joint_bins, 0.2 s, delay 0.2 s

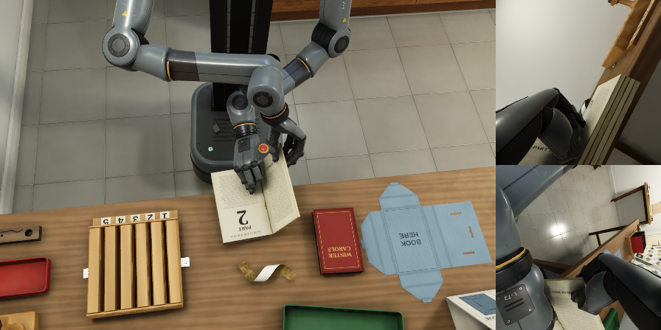R joints 54 27 -62 105 48 -73 -39, 538 74 987, 55 -20 -81, -24 89 -38, 0, tips 18 42 121, 25 58 124, 6 58 124, -13 57 121. L joints 16 11 -55 79 -63 -62 71, 582 14 894, 62 36 -69, -78 21 -59, 0, tips 24 -44 80, 24 -53 126, 6 -44 75, -13 -40 67. Torso joints 734. Base. Camera 1006 -72 1975, -41 6 -91, 3 100 5

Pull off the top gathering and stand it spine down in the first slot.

131 125 130 121 134 126 127 0 128 128 128 128 128 128 128 128 128 128 128 128 128 127 128 127 128 128 128 0 128 128 128 128 130 127 128 128 128 128 128 128 128 128 128 128
